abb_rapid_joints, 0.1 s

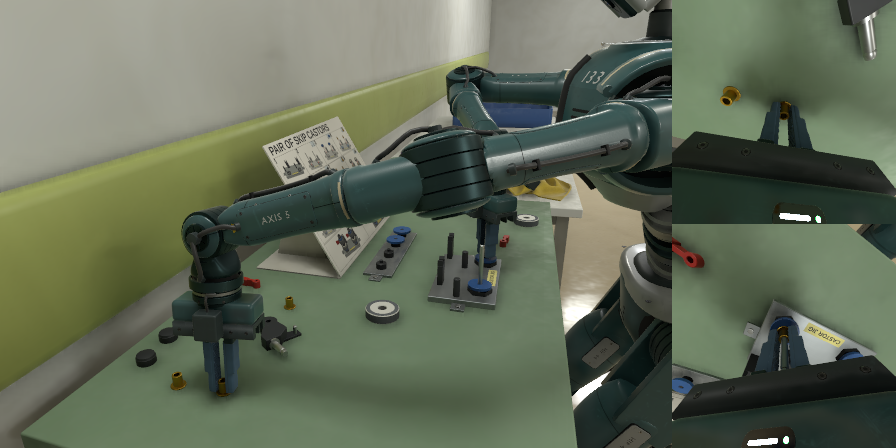R joints 92 16 -109 126 -98 74 71, 267 -20 894, -1 0 -100, -65 76 0, 14. L joints 86 43 -109 44 95 -74 -77, 571 476 867, -3 14 -99, -98 -18 0, 13. Torso joints 406. Base. Camera 213 946 1290, 34 -88 -34, -94 -35 -4
T_ROB_R: MoveAbsJ [92.3,15.8,-108.7,125.9,-98.4,74.1,70.5], vmax, fine, tool0;
T_ROB_R: g_MoveTo 14.2;
T_ROB_L: MoveAbsJ [85.8,43.0,-108.8,44.3,95.4,-74.4,-77.3], vmax, fine, tool0;
T_ROB_L: g_MoveTo 12.7;
Set_torso [406.0];
Set_base [0.0,0.0,0.0];

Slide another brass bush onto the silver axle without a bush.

T_ROB_R: g_MoveTo 25.7;
T_ROB_L: g_MoveTo 0.1;
Set_base [-0.2,-0.1,0.0];
